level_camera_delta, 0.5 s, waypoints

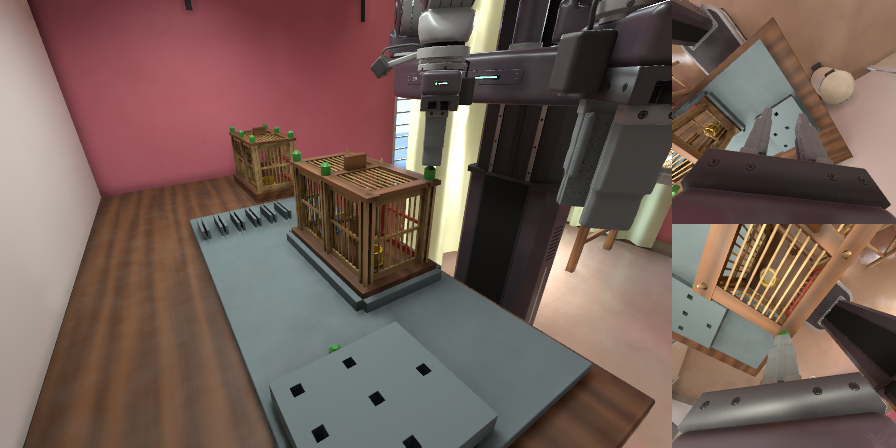R 149 117 486, 0 100 0, 25 0 97, 0. L 198 92 224, 0 100 0, -25 0 -97, 34. Base. Camera 1137, -1 43 90, 100 3 0

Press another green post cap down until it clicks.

R500507500500500500500 L500500500 B500500500
